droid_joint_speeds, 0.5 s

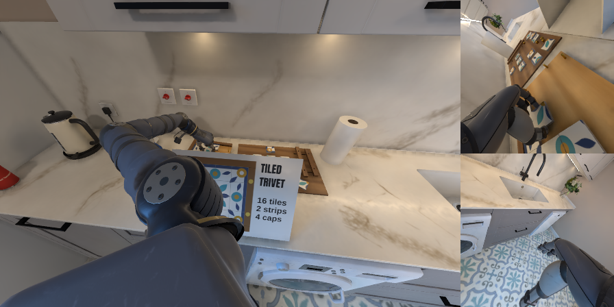R joints 13 62 27 121 68 -103 16, 425 -439 278, 0 0 -100, 100 0 0, 96, tips 15 -12 123, 21 106 124, 4 106 125, -13 107 122, -28 104 102. L joints 108 118 -124 70 130 -60 -104, 229 704 32, 12 16 -98, -81 59 0, 28, tips 15 -17 124, 15 -75 126, 7 -45 63, -10 -43 56, -22 -42 50. Torso joints 825. Base. Head 66 43. Camera 84 75 601, 30 67 -68, 91 -41 0

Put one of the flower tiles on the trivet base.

[0.00, 0.00, 0.00, 0.00, 0.00, 0.00, 0.00, 0.00, 0.000, 0.000, 0.000, 0.000, 0.000, 0.000, 0.000, 0.000, 0.000, 0.000, 0.000, 0.000, 0.000, 0.000, 0.000, -0.30, -0.05, 0.20, 0.24, -0.29, 0.15, 0.31, 0.64, -0.001, 0.040, 0.005, -0.003, -0.040, 0.005, 0.000, 0.000, 0.000, 0.000, 0.000, 0.000, 0.000, 0.000, 0.000, 0.000, 0.000, 0.000, 0.000, 0.00, 0.00]
